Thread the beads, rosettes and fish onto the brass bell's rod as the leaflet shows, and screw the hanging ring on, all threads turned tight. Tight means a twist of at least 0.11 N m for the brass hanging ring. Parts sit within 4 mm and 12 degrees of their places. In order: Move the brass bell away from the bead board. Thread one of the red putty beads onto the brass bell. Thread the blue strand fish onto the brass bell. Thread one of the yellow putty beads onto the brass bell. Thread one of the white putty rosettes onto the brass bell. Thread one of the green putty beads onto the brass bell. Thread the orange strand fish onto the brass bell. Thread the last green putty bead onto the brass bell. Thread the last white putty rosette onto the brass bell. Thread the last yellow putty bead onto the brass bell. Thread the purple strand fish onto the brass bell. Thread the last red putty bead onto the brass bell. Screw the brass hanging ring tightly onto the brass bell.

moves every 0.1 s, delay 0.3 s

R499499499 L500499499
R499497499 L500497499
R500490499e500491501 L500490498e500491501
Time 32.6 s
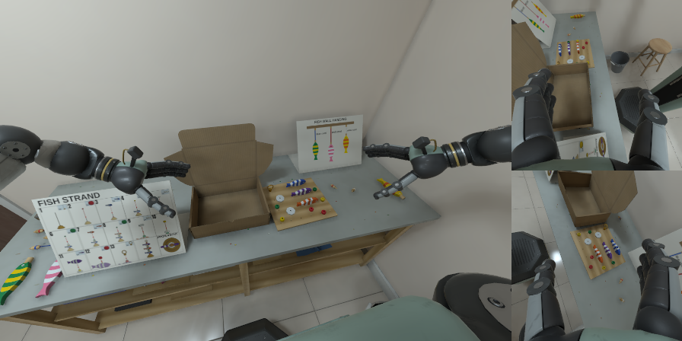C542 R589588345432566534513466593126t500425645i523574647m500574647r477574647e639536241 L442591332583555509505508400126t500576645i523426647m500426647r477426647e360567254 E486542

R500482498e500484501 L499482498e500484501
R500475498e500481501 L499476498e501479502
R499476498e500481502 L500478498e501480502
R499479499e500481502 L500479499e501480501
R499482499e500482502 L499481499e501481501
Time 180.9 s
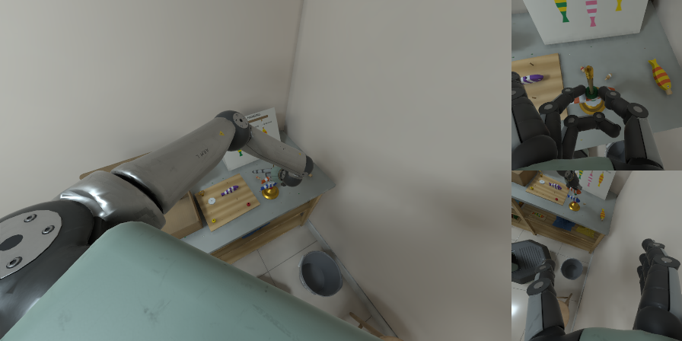C552 R640585270466566567566466567126t500425645i523574647m500574647r477574647e617533157 L521673385481572567597502525017t500511645i523396628m500476647r477522598e481569336 E523552

hold
Lt500505499m500495500
Lt500504499
Lt500504499
Lt500506500m500495500
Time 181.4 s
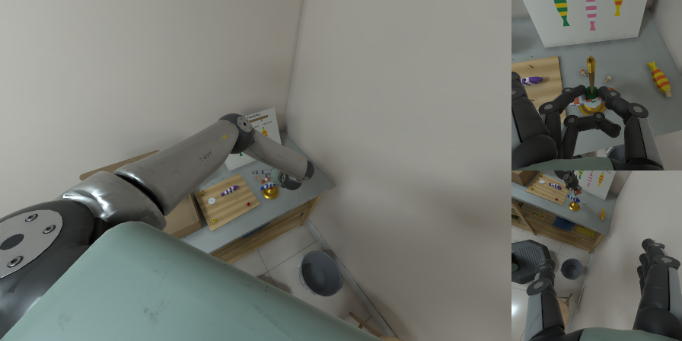C552 R639585270466566567566466567126t500425645i523574647m500574647r477574647e617533156 L521673385481570569597501525017t500511645i523396628m500476647r477522598e483570335 E523552

Lt500508501m500495500
Lt500508501
Lt500505501m500498500
hold
hold
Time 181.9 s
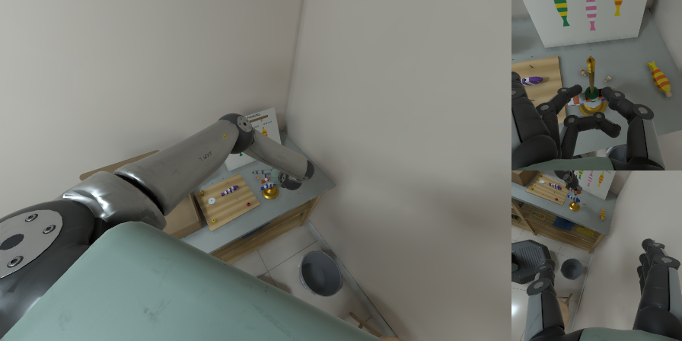C552 R640585270466566567566466567126t500425645i523574647m500574647r477574647e617533157 L521673385481570569597501525033t500519644i523396628m500468647r477522598e483570335 E523552

L502492493
L504485486
L505482483
L506482482
L505485486
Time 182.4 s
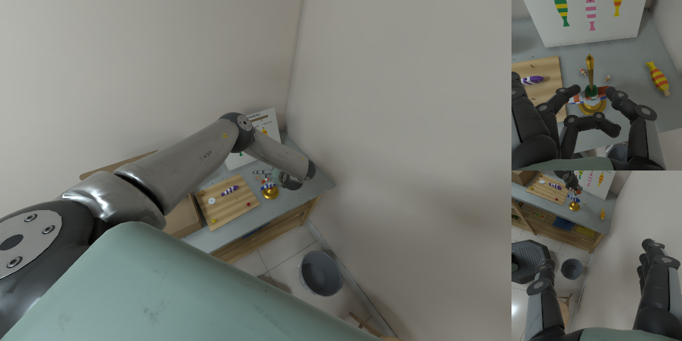C552 R640585270466566567566466567126t500425645i523574647m500574647r477574647e617533156 L523670382482570569597501525037t500522645i523396628m500467647r477522598e483568335 E523552

L502490490
L500495495500500501500
hold
hold
hold
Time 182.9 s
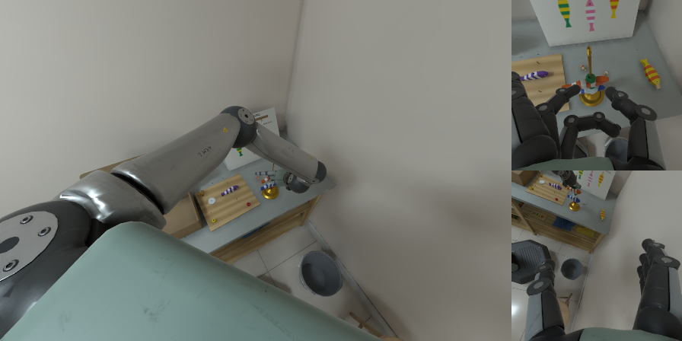C552 R639585270466566567566466567126t500425645i523574647m500574647r477574647e617533157 L525663376481570569597501525037t500522645i523396628m500467647r477522598e485565335 E523552

L494498495500495494500t500516499i500501501m500491497r500490523
L489497491500489488500t500518493m500494493r500439552e490495506
L482498490500484483500t500512488m500499488r500377527e486492508
L478501490500480480500t500502485m500504489r500387504e480495510
L475503491499479479500t500496495i500502501m500504499r500431480e478493510
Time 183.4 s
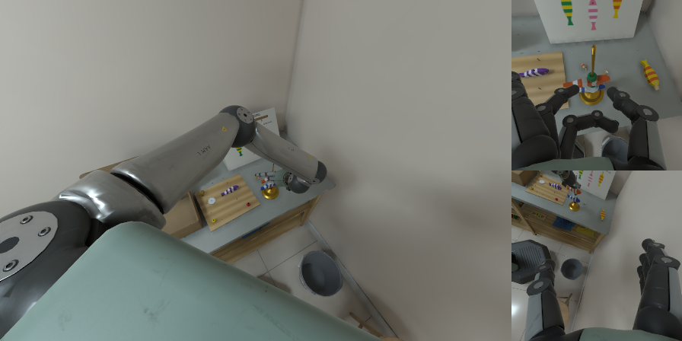C552 R639585270466566567566466567126t500425645i523574647m500574647r477574647e617533157 L523663374482571568594493533051t500532644i523397629m500463644r477510625e482564336 E523552

L475504493499479480500t500505503i500501500m500499499r500478485e477492510
L475505495499478481500t500503501i500499500m500502495
L476506495499477481500t500503498
L476506496499476481500t500498494
L475507497498476481500t500495498i500502502m500507498r500500499
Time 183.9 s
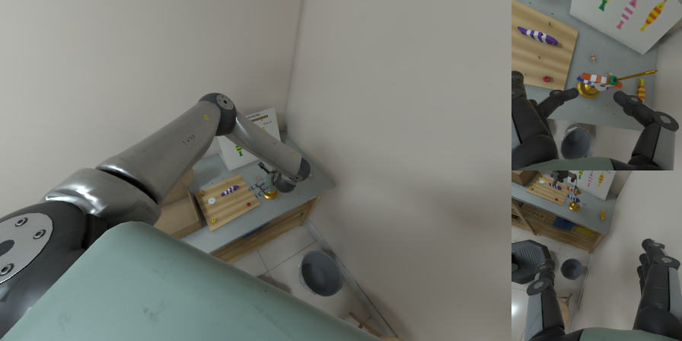C552 R640585270466566567566466567126t500425645i523574647m500574647r477574647e617533157 L512665370485577561570464562051t500534635i523399630m500466636r477401632e473560341 E523552

L475508498498476482500t500500499i500500501m500499500r500498498
L474508498498476483500t500500499
L476508498498476483500
L476508499498476484500t500500499
L476509499498476485500t500500499i500499498r500497497
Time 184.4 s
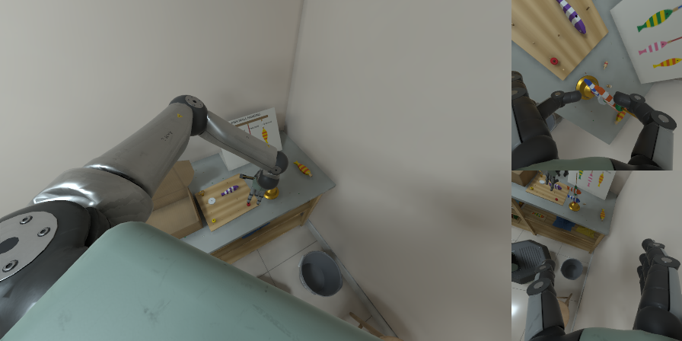C552 R640585270466566567566466567126t500425645i523574647m500574647r477574647e617533157 L498669368487585552514450585046t500534630i523397629m500469630r477400632e450564345 E523552

L476509499498475484500
L475509499498474485500i500497497
L476509500497474486500i500498498
L476510500497474486500
L476510500497474487500
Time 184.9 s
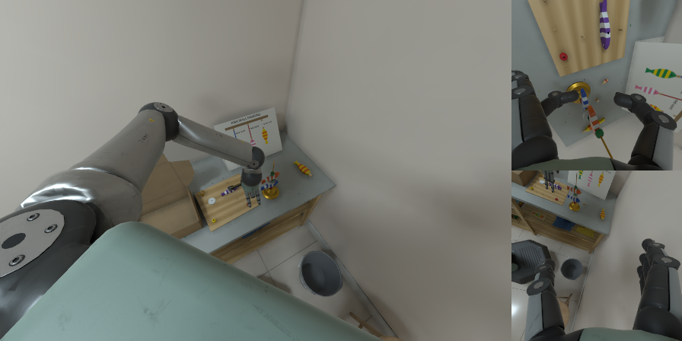C552 R640585270466566567566466567126t500425645i523574647m500574647r477574647e617533157 L486675367491590543459457580048t500533629i523401632m500468631r477400631e431568343 E523552

L477509500497474488500
L476510500496473488500i500497498
L477510500496473488500
L477510500497473489500i500496496
L476510500496473490500
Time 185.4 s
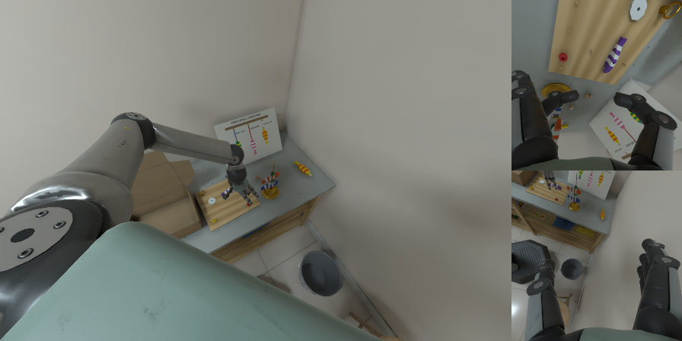C552 R640585270466566567566466567126t500425645i523574647m500574647r477574647e618533157 L475680367493594534419475553048t500533629i523402633m500468631r477400631e418572339 E523552

L476511500496473490500
L477511501496472491500e484502491
L477511501495472491500e487501492
L477511501495472492500
L477511500495472493500
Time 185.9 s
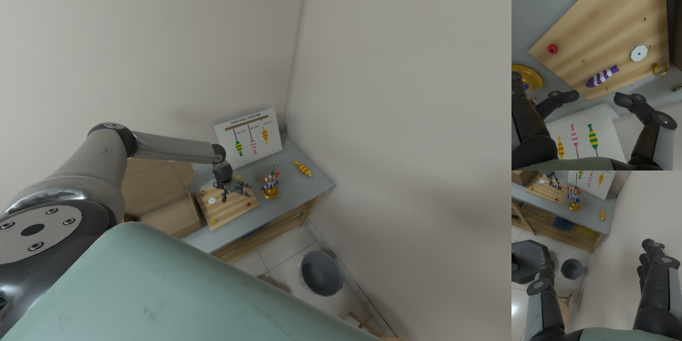C552 R640585270466566567566466567126t500425645i523574647m500574647r477574647e618533157 L463686368497597525400495506048t500533629i523398629m500468631r477400631e405575332 E523552

L478512500495471493500
L477512501495471494500
L478512501495472494500
L478512501495472495500
L477512500494471496500
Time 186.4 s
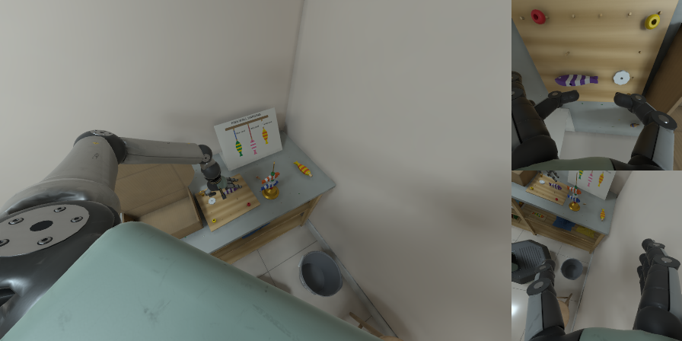C552 R640585270466566567566466567126t500425645i523574647m500574647r477574647e618534157 L451693368500599514412507452048t500533629i523397629m500468631r477400631e399577328 E523552

L479512500494472496500
L481512500494475497500e501505499
L484512499495477498500e503505500
L490508500497484499500
L493505499498490499500
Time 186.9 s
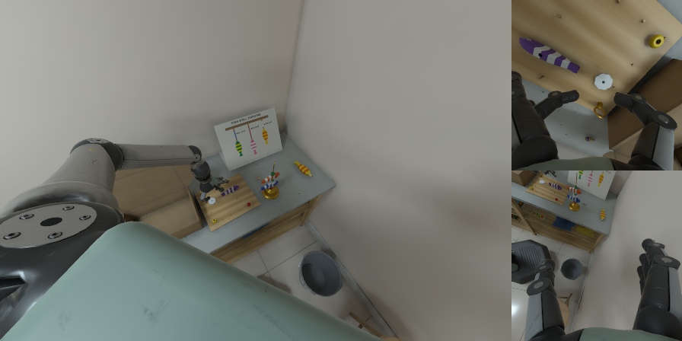C552 R640585270466566567566466567126t500425645i523574647m500574647r477574647e618533157 L438701368504600503455504411048t500533629i523397629m500468631r477400631e396581324 E523552

L496502499499495499500
L497500499500498500500
L498500499500499500500
hold
L500499500
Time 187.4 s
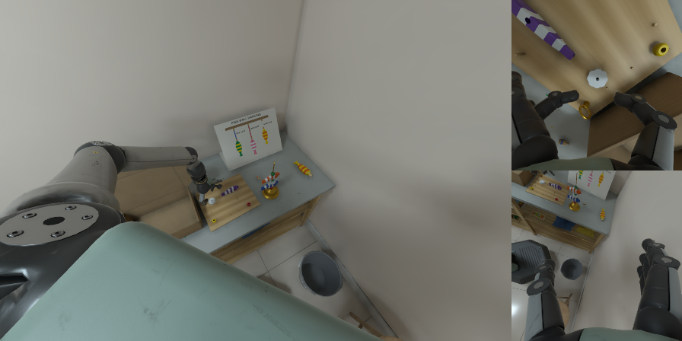C552 R640585270466566567566466567126t500425645i523574647m500574647r477574647e618533157 L435704368505600500472501404048t500533629i523397629m500468631r477400631e397582324 E523552

hold
hold
hold
L500502499500495500500
L500506499500490500500
L500509499500486500500
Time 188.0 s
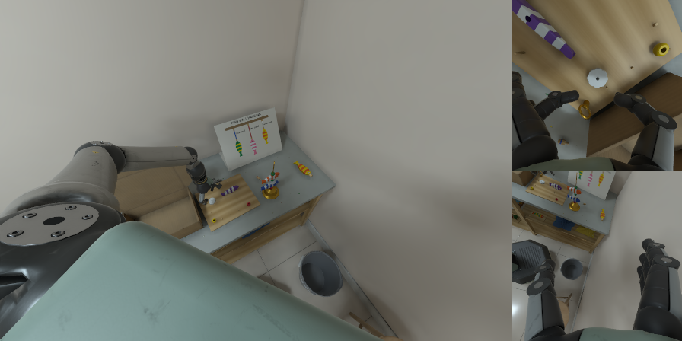C552 R640585270466566567566466567126t500425645i523574647m500574647r477574647e618534157 L435704368505600500472501404048t500533629i523397629m500468631r477400631e397583324 E523552

L500509499500483500500
L500509499500483500500
L500509498500485500500
L500509499501489500500
L500510499501494500500
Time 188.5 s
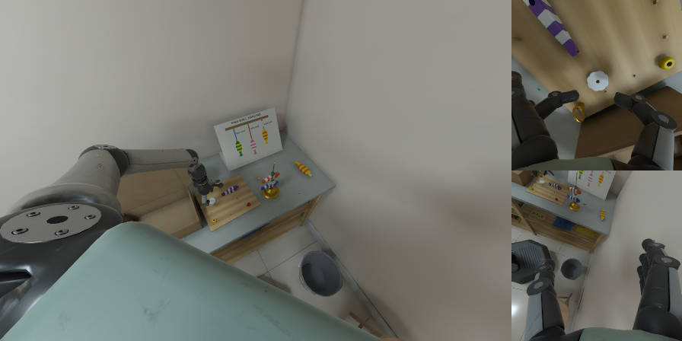C552 R640585270466566567566466567126t500425645i523574647m500574647r477574647e618534157 L435708368505600500495501400048t500533629i523397629m500468631r477400631e398586323 E523552

L500513500500497500500
L499516499
L499515499
L499511500
L500507499
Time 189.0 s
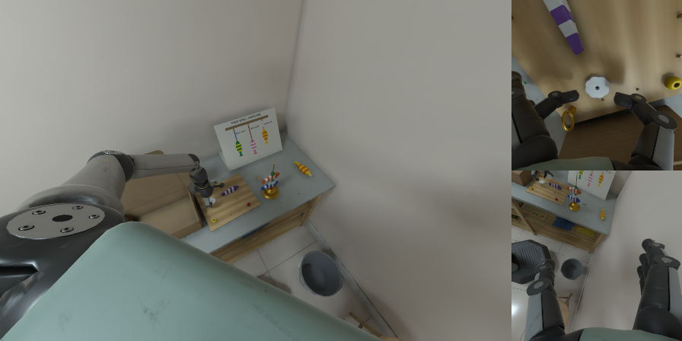C552 R640585270466566567566466567126t500425645i523574647m500574647r477574647e618534157 L436714368505600501511501401048t500533629i523397629m500468631r477400631e402591323 E523552

L499503499
Lr500498498
L499500499r500497497
hold
hold
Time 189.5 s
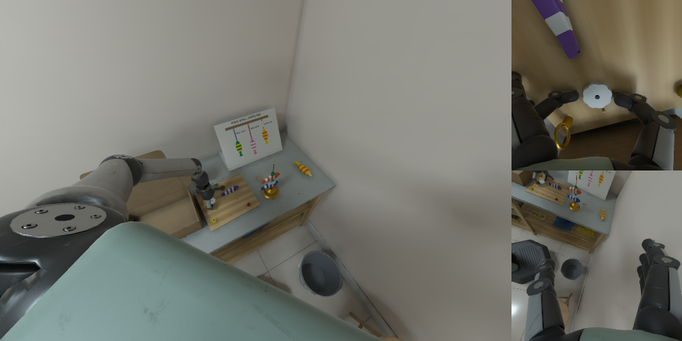C552 R640585270466566567566466567126t500425645i523574647m500574647r477574647e618534157 L435719368505600502510501401048t500533629i523397629m500468631r477400631e404594323 E523552

Lt500498500m500504500
Lt500494500m500507500
Lt500491500m500510500r500498498
Lt500498500m500504500
Lt500497499i500503503m500506498r500500499
Lt500496498i500506505m500509496r500503503
Lt500495498i500506505r500506505
Lt500494498i500506505m500509497r500507506
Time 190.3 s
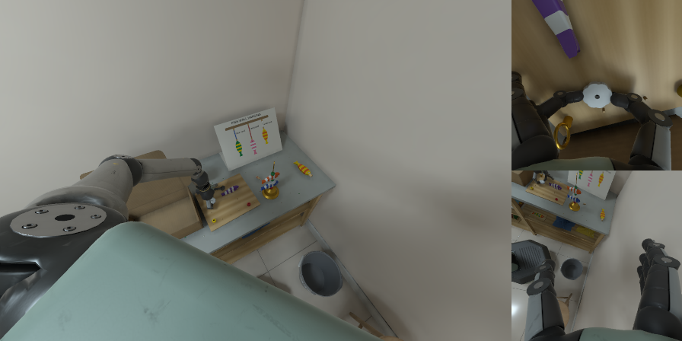C552 R640585270466566567566466567126t500425645i523574647m500574647r477574647e618534157 L435719368505600502510501401036t500528629i523397629m500474631r477400631e404594322 E523552

Lt500494498i500506505r500508506
Li500507505r500508506
hold
L499499498i500507504
L499496498
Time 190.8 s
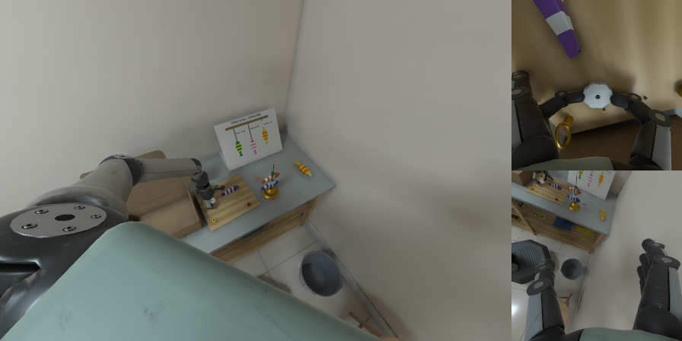C552 R640585270466566567566466567126t500425645i523574647m500574647r477574647e618534157 L435719369505600502510502401034t500528629i523405635m500476630r477403634e403593322 E523552

L499493499i500507504r500507505
L499492500i500507504
L499494500i500507504r500504502
Li500507504
Li500506503r500502501
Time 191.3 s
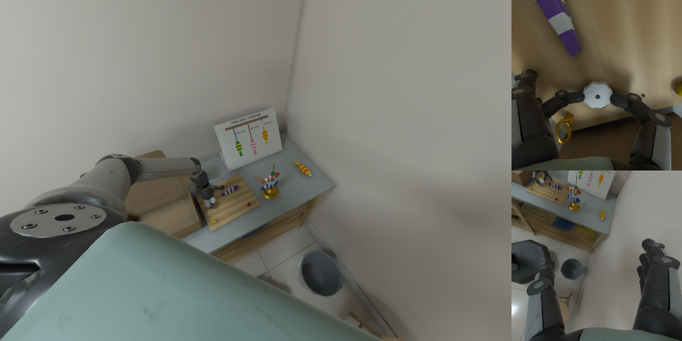C552 R640585270466566567566466567126t500425645i523574647m500574647r477574647e618534157 L435717368505600502510502401034t500528629i523412640m500476630r477409638e402592322 E523552

Lr500505503
hold
L500492499e497493503
L500479499
L504466501500501503500
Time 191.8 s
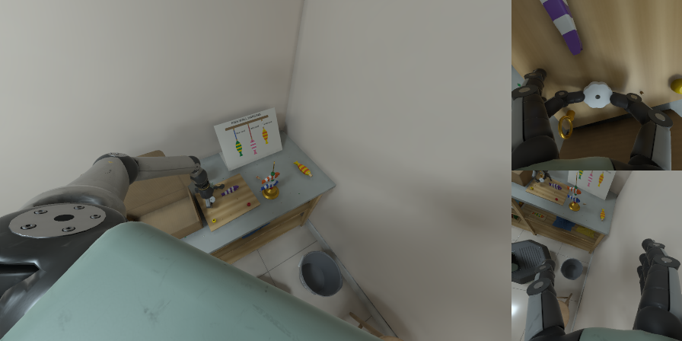C552 R640585270466566567566466567126t500425645i523574647m500574647r477574647e618534157 L435716368505600501510501401034t500528629i523421645m500476630r477415642e402592322 E523552

L512456503498504509500
L522450504497506513500
L530447505497507516500
L535447505496508516500e545482531
L539448504496508513500e550470533
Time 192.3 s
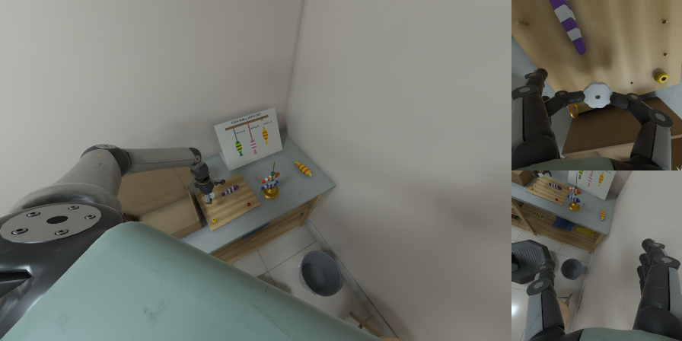C552 R640584270466566567566466567126t500425645i523574647m500574647r477574647e618533157 L439699369497600500506500400034t500528629i523422645m500476630r477418644e402583327 E523552

L540448503496508510500e554461532
L540451502496507508500e552457525
L542452502497506504500e549456519
L544454502498506500500e544453513
L546457502498506496500e538452507
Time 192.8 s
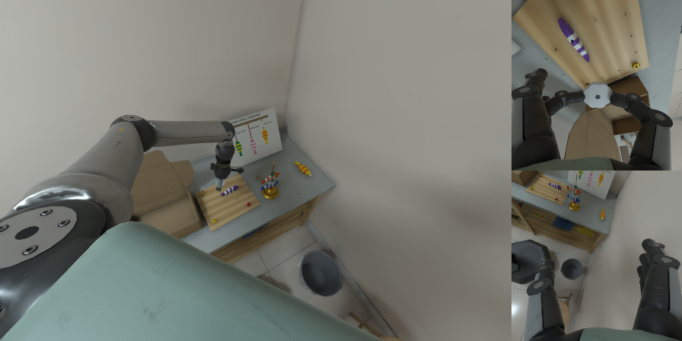C552 R640585270466566567566466567126t500425645i523574647m500574647r477574647e618533156 L456674371475597497494495400034t500528629i523422645m500476630r477418644e419571339 E523552

L548461503499506492500e532453502
L549467505500505489500e524464499
L552474508500505486500e517481499
L547487511500505485500e510500500
L538501513501504486500e507512501
